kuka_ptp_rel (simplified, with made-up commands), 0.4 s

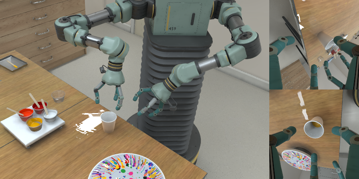R joints 72 66 -78 125 -148 108 110, 440 -350 147, 24 -12 -96, -4 99 -13, 91, tips 0 -54 146, 46 27 146, -47 27 147. L joints 90 2 -117 95 -119 25 80, 443 -209 109, 8 -67 -73, 90 -26 34, 99, tips 0 58 147, 50 -29 147, -50 -29 147. Torso joints 340. Camera 1423 -353 935, -80 8 -59, 7 100 5

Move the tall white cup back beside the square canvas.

R: PTP_REL {A1 -0.87, A2 -0.16, A3 -0.10, A4 -0.22, A5 -0.53, A6 -0.90, A7 0.75}
L: PTP_REL {A1 -0.01, A2 0.05, A3 0.06, A4 0.12, A5 -0.25, A6 0.11, A7 0.15}
L: GRIP(99.5)
